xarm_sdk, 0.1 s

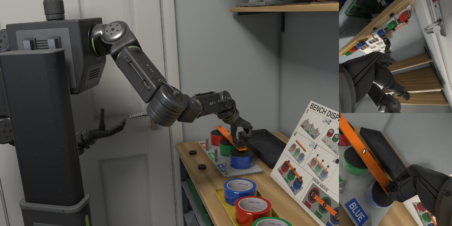R 262 -578 104, 0 0 -100, 71 -71 0, 15, tips 12 20 104, 13 58 105, 5 37 60, -8 34 53, -17 33 48. L 251 -72 204, 28 -39 88, -1 91 41, 81, tips 13 10 103, 18 -89 104, 3 -90 105, -11 -90 102, -24 -88 86. Base. Camera -1088 -735 607, 92 29 -27, 28 -96 -7
right.set_servo_cartesian([261.8, -578.0, 103.8, 180.0, 0.3, 45.1])
right.set_gripper_position(154)
right.move_thumb(12.2, 20.2, 104.4)
right.move_index(12.7, 58.1, 104.7)
right.move_middle(5.1, 36.7, 59.6)
right.move_ring(-8.4, 34.0, 53.0)
right.move_little(-17.4, 32.8, 48.2)
left.set_servo_cartesian([250.7, -72.1, 204.2, 25.2, 14.5, 7.4])
left.set_gripper_position(850)
left.move_thumb(12.6, 10.5, 103.3)
left.move_index(17.7, -89.1, 104.2)
left.move_middle(3.3, -89.6, 105.2)
left.move_ring(-10.5, -90.1, 102.1)
left.move_little(-23.6, -87.9, 85.7)
base.move(0.0, 0.0, 0.0)

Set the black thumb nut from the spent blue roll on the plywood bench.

right.set_servo_cartesian([262.3, -578.0, 106.1, 180.0, 0.2, 49.4])
right.set_gripper_position(0)
right.move_thumb(13.3, 33.8, 101.5)
right.move_index(13.9, 46.5, 102.1)
right.move_middle(5.1, 36.7, 57.3)
right.move_ring(-8.4, 34.0, 51.1)
right.move_little(-16.9, 32.8, 46.2)
left.set_servo_cartesian([250.8, -72.1, 204.1, 25.2, 14.6, 7.3])
left.move_thumb(12.6, 10.3, 103.3)
base.move(0.0, 0.1, 0.0)
